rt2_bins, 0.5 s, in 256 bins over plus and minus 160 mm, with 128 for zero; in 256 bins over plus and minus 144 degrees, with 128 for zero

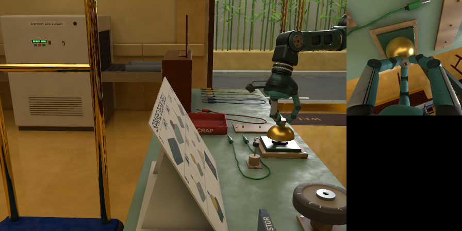R 559 -268 989, -27 3 -96, -96 9 27, 20, tips 0 -17 151, 18 10 152, -15 9 152. Base. Camera 1592 106 1323, -75 -59 -29, -62 78 0

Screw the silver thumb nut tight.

0 128 128 128 128 128 128 213 128 114 134 150 140 140 107 138 139 128 128 128
